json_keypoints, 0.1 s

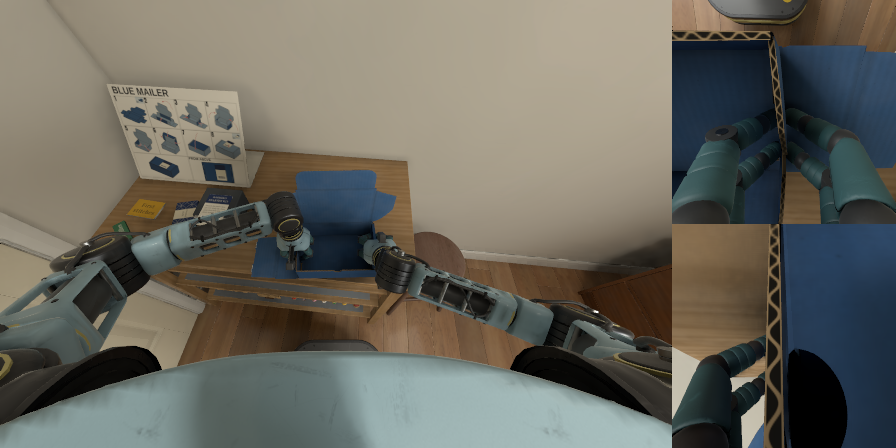R 427 -109 830, 68 4 -73, -5 100 2, 5, tips 18 -11 129, 19 10 128, -19 9 128, -19 -11 128. L 401 109 819, 5 1 -100, -1 100 1, 0, tips 19 7 131, 19 -7 131, -19 -9 130, -19 6 130. Base. Head 0 58. Camera 120 -1 1425, 53 0 -85, 0 -100 0
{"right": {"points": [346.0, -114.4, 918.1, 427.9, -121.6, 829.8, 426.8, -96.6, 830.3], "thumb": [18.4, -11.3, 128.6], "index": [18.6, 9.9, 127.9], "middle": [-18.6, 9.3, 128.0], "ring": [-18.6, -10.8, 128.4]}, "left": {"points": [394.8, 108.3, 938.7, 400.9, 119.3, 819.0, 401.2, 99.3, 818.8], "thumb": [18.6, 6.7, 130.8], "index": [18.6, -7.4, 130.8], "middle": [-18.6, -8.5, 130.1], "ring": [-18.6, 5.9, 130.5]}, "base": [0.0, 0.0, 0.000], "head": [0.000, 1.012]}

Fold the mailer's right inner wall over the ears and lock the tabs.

{"right": {"points": [373.6, -120.5, 930.2, 429.3, -118.6, 823.5, 428.1, -98.7, 825.1], "thumb": [18.6, -5.1, 125.9], "index": [18.6, 2.3, 124.4], "middle": [-18.6, -0.8, 123.5], "ring": [-18.6, 1.0, 123.2]}, "left": {"points": [395.0, 108.4, 936.8, 401.1, 119.4, 817.0, 401.3, 99.4, 816.9], "thumb": [18.6, -2.1, 128.0], "index": [17.6, 4.1, 125.2], "middle": [-19.6, 1.6, 125.2], "ring": [-19.6, -4.2, 126.5]}, "base": [0.1, 0.0, 0.000]}
